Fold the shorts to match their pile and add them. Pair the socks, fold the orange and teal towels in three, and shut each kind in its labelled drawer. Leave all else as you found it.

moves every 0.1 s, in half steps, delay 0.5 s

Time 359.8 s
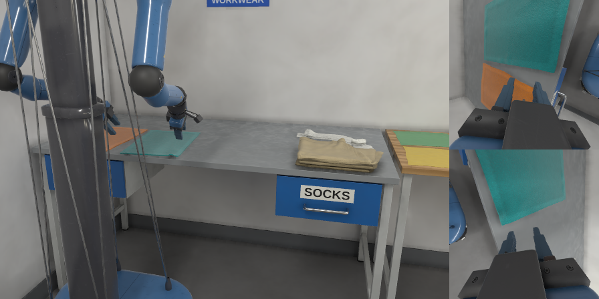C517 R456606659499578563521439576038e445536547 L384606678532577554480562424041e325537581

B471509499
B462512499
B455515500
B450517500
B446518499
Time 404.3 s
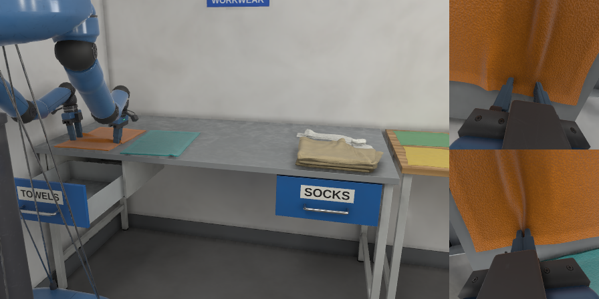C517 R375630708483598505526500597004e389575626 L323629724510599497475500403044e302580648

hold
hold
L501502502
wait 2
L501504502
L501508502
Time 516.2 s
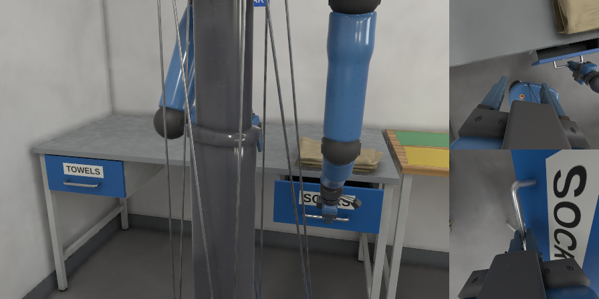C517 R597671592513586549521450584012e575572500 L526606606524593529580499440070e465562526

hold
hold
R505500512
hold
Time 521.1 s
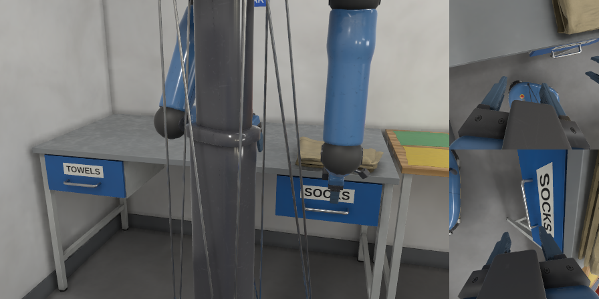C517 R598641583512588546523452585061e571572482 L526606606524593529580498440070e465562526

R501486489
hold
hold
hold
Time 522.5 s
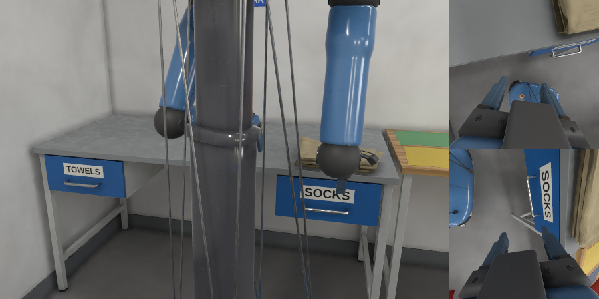C517 R599626571511589543524455586069e566569470 L526606606524593529580499440070e465562526

hold
hold
hold
hold
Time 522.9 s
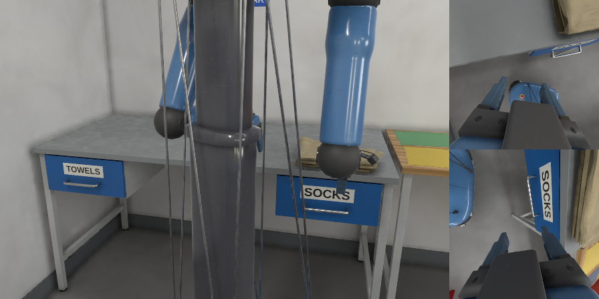C517 R599626571511590543524455586069e566569470 L526606606524593529580499440070e465562526

hold
hold
hold
hold
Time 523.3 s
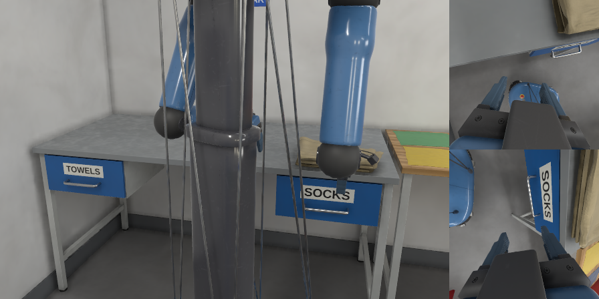C517 R599626571511590543524455586069e566569470 L526606606524593529580499440070e465562526

done
